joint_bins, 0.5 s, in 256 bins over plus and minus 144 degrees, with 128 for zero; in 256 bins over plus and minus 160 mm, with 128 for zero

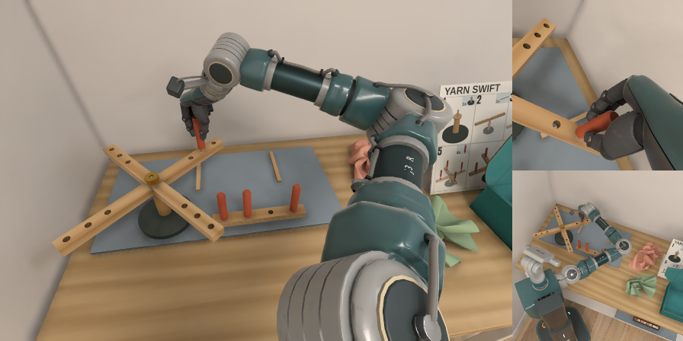R joints 121 91 -109 107 76 -67 32, 491 -440 197, 2 4 -100, 98 -21 1, 12, tips 15 32 124, 24 58 126, 7 59 125, -10 43 56, -22 41 51. Torso joints 608. Base. Head -58 43. Camera 96 -76 555, 39 -62 -69, -85 -53 0

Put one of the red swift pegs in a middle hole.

127 128 128 128 128 129 128 0 128 128 128 128 128 128 128 128 128 128 128 128 128 128 128 128 128 128 128 128 128
